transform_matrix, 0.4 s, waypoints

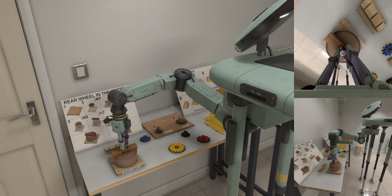R 515 446 110, 0 1 -100, 76 -65 -1, 16. Base. Camera -442 673 743, 86 -33 -38, -39 -92 -8
matrix: 0.655 0.756 0.001 0.515 0.756 -0.655 0.010 0.446 0.008 -0.006 -1.000 0.110; gripper: 0.016
base: 0.000 0.000 0.000

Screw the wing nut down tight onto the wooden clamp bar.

matrix: 0.997 -0.078 -0.002 0.515 -0.078 -0.997 0.003 0.443 -0.002 -0.003 -1.000 0.109; gripper: 0.009
